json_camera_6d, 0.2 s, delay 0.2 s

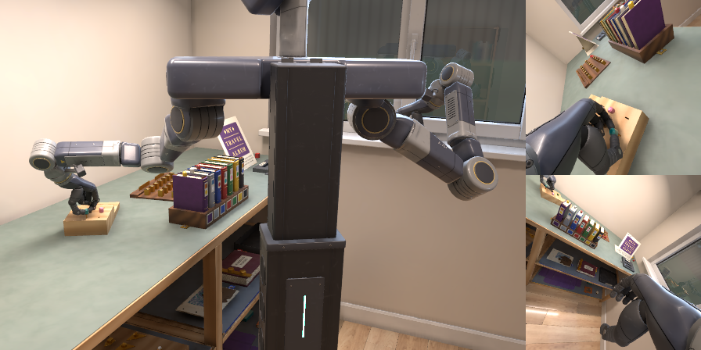R 430 -108 1487, -4 91 40, -72 -30 62, 50, tips 15 14 124, 21 79 125, 4 79 125, -13 80 122, -27 82 109. L -533 119 1481, -2 96 27, -45 24 -86, 2, tips 18 -34 106, 18 -58 108, 7 -43 63, -10 -41 57, -22 -40 52. Base. Camera 590, 2 -96 -28
{"right": {"position": [0.430, -0.108, 1.487], "rotation": [-0.693, 0.269, -0.669, -0.720, -0.304, 0.624], "gripper": 0.050, "thumb": [0.015, 0.014, 0.124], "index": [0.021, 0.079, 0.125], "middle": [0.004, 0.079, 0.125], "ring": [-0.013, 0.080, 0.122], "little": [-0.027, 0.082, 0.109]}, "left": {"position": [-0.533, 0.119, 1.481], "rotation": [0.895, 0.138, -0.424, -0.445, 0.236, -0.864], "gripper": 0.002, "thumb": [0.018, -0.034, 0.106], "index": [0.018, -0.058, 0.108], "middle": [0.007, -0.043, 0.063], "ring": [-0.010, -0.041, 0.057], "little": [-0.022, -0.040, 0.052]}, "base": [0.000, 0.000, 0.000]}

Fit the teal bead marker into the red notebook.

{"right": {"position": [0.430, -0.108, 1.488], "rotation": [-0.693, 0.267, -0.669, -0.720, -0.304, 0.624], "gripper": 0.050, "thumb": [0.015, 0.014, 0.124], "index": [0.021, 0.080, 0.125], "middle": [0.004, 0.079, 0.125], "ring": [-0.013, 0.080, 0.122], "little": [-0.027, 0.082, 0.109]}, "left": {"position": [-0.532, 0.053, 1.463], "rotation": [0.925, 0.120, -0.361, -0.380, 0.252, -0.890], "gripper": 0.000, "thumb": [0.019, -0.039, 0.104], "index": [0.019, -0.052, 0.105], "middle": [0.007, -0.045, 0.063], "ring": [-0.011, -0.043, 0.055], "little": [-0.022, -0.042, 0.051]}, "base": [0.000, 0.000, 0.000]}
